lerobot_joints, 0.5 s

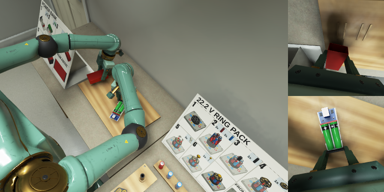R joints 66 10 -69 73 99 -118 -98, 509 -46 39, -3 -1 -100, -25 97 0, 50. L joints 85 5 -101 34 136 -120 48, 546 160 51, -36 17 -92, -40 -92 -1, 50. Torso joints 356. Base. Camera 140 -449 878, 45 34 -83, 64 -76 3
{"right_j1.pos": 66.2, "right_j2.pos": 10.1, "right_j3.pos": -68.7, "right_j4.pos": 73.2, "right_j5.pos": 98.8, "right_j6.pos": -118.4, "right_j7.pos": -98.3, "right_grip.pos": 45, "left_j1.pos": 84.9, "left_j2.pos": 4.7, "left_j3.pos": -100.8, "left_j4.pos": 34.3, "left_j5.pos": 136.4, "left_j6.pos": -120.4, "left_j7.pos": 47.5, "left_grip.pos": 46, "t1.pos": 355.8, "forward.pos": 0.0, "left.pos": 0.0, "turn_left.pos": 0.0}

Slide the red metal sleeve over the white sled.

{"right_j1.pos": 66.6, "right_j2.pos": 12.6, "right_j3.pos": -69.2, "right_j4.pos": 76.5, "right_j5.pos": 100.5, "right_j6.pos": -118.7, "right_j7.pos": -88.4, "right_grip.pos": 32, "left_j1.pos": 85.0, "left_j2.pos": 4.8, "left_j3.pos": -100.8, "left_j4.pos": 34.4, "left_j5.pos": 136.4, "left_j6.pos": -120.5, "left_j7.pos": 47.6, "left_grip.pos": 32, "t1.pos": 355.8, "forward.pos": 0.0, "left.pos": -0.1, "turn_left.pos": 0.0}
